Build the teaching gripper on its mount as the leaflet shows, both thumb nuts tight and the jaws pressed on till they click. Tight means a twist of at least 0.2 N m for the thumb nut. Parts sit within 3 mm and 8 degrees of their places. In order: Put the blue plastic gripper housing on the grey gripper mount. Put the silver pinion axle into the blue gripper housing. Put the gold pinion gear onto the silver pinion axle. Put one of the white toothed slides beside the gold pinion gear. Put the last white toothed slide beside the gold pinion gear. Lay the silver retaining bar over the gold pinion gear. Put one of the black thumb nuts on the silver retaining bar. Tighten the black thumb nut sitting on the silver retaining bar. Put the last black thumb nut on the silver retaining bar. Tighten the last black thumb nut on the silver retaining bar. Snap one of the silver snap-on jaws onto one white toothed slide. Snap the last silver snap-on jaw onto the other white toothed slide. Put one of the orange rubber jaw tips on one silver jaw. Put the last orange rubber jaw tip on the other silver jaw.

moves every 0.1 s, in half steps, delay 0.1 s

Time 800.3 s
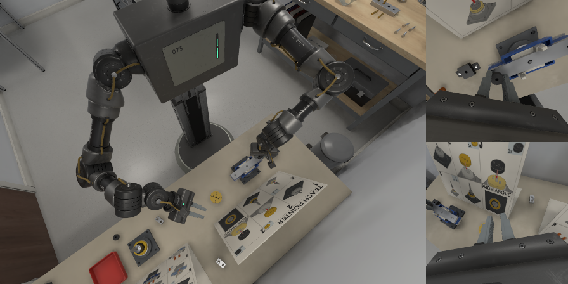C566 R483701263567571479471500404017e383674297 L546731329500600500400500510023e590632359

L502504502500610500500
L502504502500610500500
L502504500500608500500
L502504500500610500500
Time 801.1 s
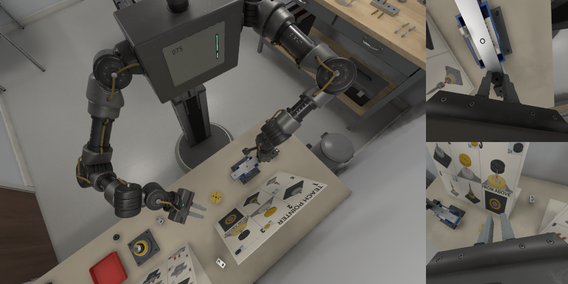C566 R483701262567571480471500404017e383674296 L546731329500600500503500600023e587623355

L504504500498610500500
L504504498498602500500
L504504498500568500500
L502504498500530500500
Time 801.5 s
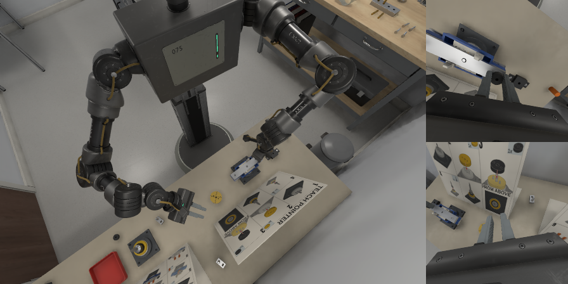C566 R483701263567571479471500404017e383674297 L546731329500600500563500578023e585620353

hold
hold
L502500500
hold
hold
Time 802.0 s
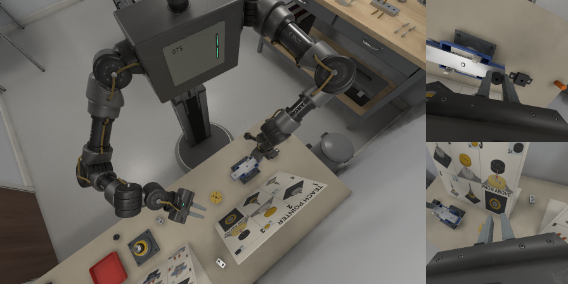C566 R483701263567571479471500404017e383674297 L546731329500600501572500569023e584619353

hold
L500500500
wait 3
L500500500500500500510
hold
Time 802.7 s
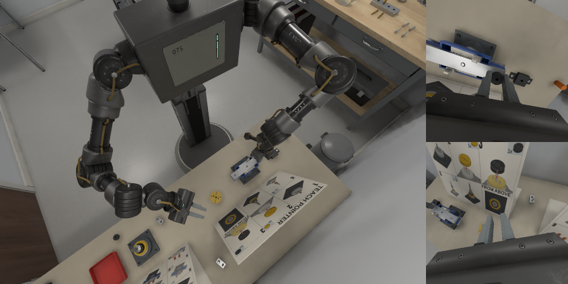C566 R483701262567571480471500404017e383674297 L546731329500600500572500569023e584619353

hold
hold
hold
L500502500500472500500
L502504498500426500500
